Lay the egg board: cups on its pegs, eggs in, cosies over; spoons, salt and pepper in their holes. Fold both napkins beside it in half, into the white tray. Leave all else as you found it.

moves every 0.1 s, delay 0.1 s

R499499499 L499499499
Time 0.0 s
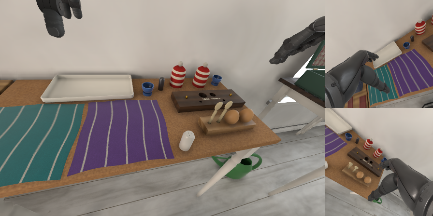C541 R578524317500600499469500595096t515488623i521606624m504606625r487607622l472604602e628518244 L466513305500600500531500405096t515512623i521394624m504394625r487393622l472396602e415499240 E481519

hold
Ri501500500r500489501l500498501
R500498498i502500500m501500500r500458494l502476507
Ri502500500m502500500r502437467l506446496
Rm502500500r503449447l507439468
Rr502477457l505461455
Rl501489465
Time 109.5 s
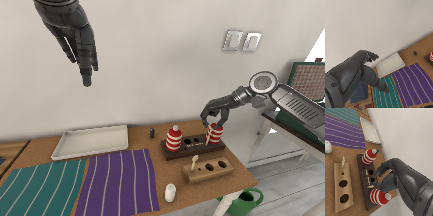C531 R555578352499600500412499547021t515529625i523565625m506565626r490540566l479539559e622554285 L459523327500600500533500405096t515512623i521394624m504394625r487393622l472396602e414510256 E481519

R489498484500513500500
R489498485500513500500
R489499485500512500500
R489499485500512500500
R490499484500513500500
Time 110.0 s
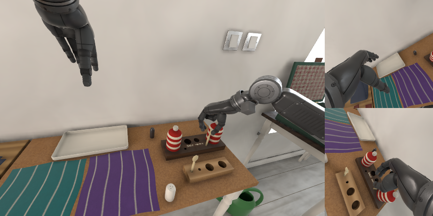C531 R549578345500600500424500565021t515529625i523565625m506565626r490540566l479539559e624554282 L459524327500600500533500405096t515512623i521394624m504394625r487393622l472396602e414511257 E481519

R490498484500513500500
R489499484500513500500
R489499485500513500500
R489499485500513500500
R489498484500513500500
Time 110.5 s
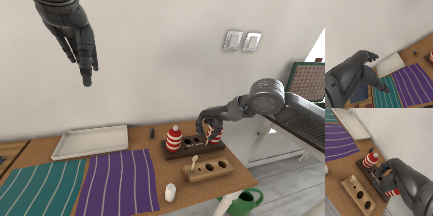C531 R545578338499600500441499581021t515529625i523565625m506565626r490540566l479539559e624554281 L459524327500600500533500405096t515512623i521394624m504394625r487393622l472396602e414511257 E481519

R489498484500513500500e498494504
R489499485500512500500
R490499485500512500500
R491501486500513500500
R491501488500513500500
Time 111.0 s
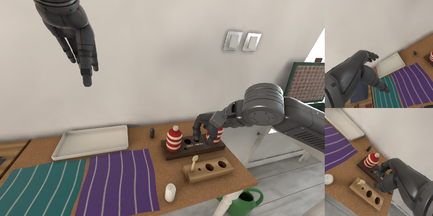C531 R540578331499600501460499592021t515529625i523565625m506565626r490540566l479539559e622552284 L459524328500600500533500405096t515512623i521394624m504394625r487393622l472396602e414511257 E481519

R492503489500512500500
R492507489500510500500
R493516489500506500500
R495524492
R497525495
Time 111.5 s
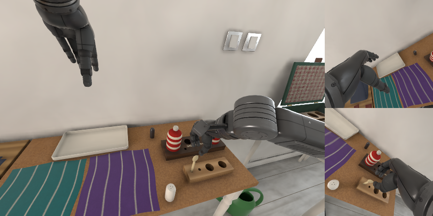C531 R536584326499600501473499596021t515529625i523565625m506565626r490540566l479539559e620552288 L459524327500600500533500405096t515512623i521394624m504394625r487393622l472396602e414511257 E481519

R499522497
R499516498
R499512499
R499506499
hold
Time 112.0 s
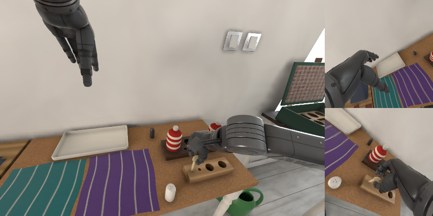C531 R536593326499600501473499596021t515529625i523565625m506565626r490540566l479539559e621555287 L459524327500600500533500405096t515512623i521394624m504394625r487393622l472396602e414511257 E481519

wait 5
Rt500506500i500495500m500494500
hold
Rt500506500i500495500m500494500
Rt500506500i500495500m500494500
Rt500506500i500495500m500494500
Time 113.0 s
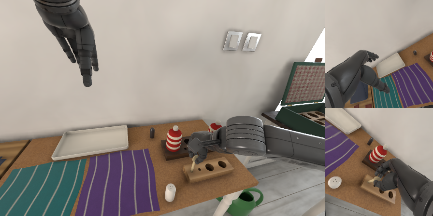C531 R536593326499600501473499596009t515535625i523560626m506558626r490540566l479539559e621555287 L459524327500600500533500405096t515512623i521394624m504394625r487393622l472396602e414511257 E481519

Rt500506500i500494500m500494500
Rt500501499i500494499m500499499
Rt500506498i500498499m500498498
Rt501512496i499498498m500496497r500500498l500500499
Rt502516495i499497498m500493497r500500497l500500497
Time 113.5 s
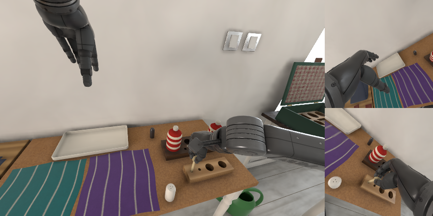C531 R536593326499600501473499596003t515537625i524555626m506555626r490540566l479539559e621555287 L459524328500600500533500405096t515512623i521394624m504394625r487393622l472396602e414511257 E481519

Rt502514495i499495498
Rr500500497l501500497
Rt501512496r500500497
Ri498494498r500500497l501501498
Rr500500497l500500498
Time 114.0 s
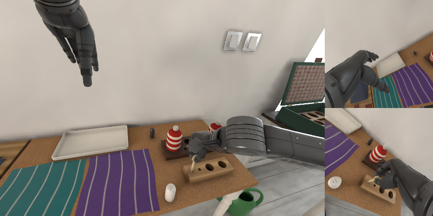C531 R536593326499600501473499596001t515539624i524556625m507555626r490540562l479539555e621555287 L459524327500600500533500405096t515512623i521394624m504394625r487393622l472396602e414511257 E481519

hold
R500496499r500500497l500500498
R500493499
R499488499
R499485499r499501499l500501499
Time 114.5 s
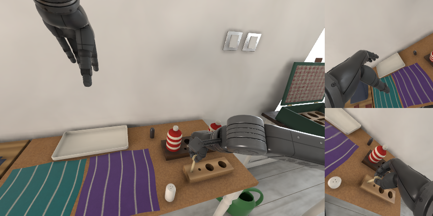C531 R536591326499600501473499596001t515539625i523556625m507554626r491540558l479540552e620554287 L459524327500600500533500405096t515512623i521394624m504394625r487393622l472396602e414511257 E481519

R499482499
R499479499
R499477500r500501499l500501499
R499476502500501500500
R499482506500503499500e493491507
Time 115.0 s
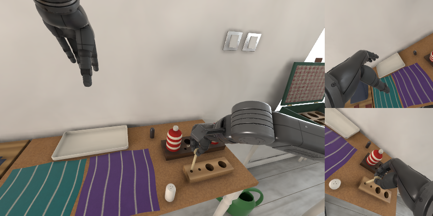C531 R536582326499600501473499596001t515539625i523556625m507554626r490541557l478541551e619552289 L459524327500600500533500405096t515512623i521394624m504394625r487393622l472396602e414511257 E481519

R498488511500505499500r500502499e493491508
R498494515500507500500e491495509
R498497517500508500500
R498499518500508500500
R498500519500508500500
